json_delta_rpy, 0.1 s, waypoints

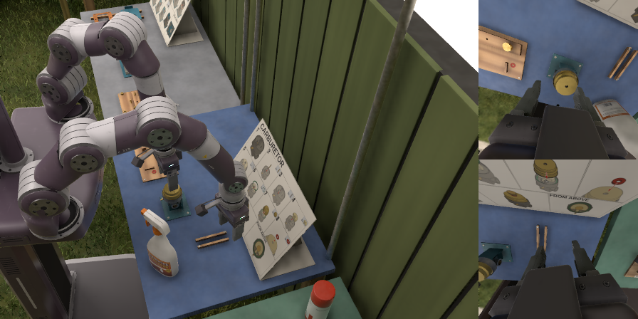R 490 -150 126, -1 0 -100, 48 -88 0, 54. L 324 52 125, 2 0 -100, 34 -94 1, 67. Base. Camera 376 -925 1292, 11 66 -75, 99 -13 3

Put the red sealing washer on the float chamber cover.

{"right": {"position": {"x": 0.4, "y": 1.3, "z": 0.1}, "rotation": {"roll": 0.0, "pitch": -0.1, "yaw": -0.5}}, "left": {"position": {"x": -6.3, "y": 16.2, "z": 2.5}, "rotation": {"roll": 0.1, "pitch": 0.1, "yaw": 9.3}}, "base": {"forward": -0.1, "left": 0.1, "turn_left": 0.0}}
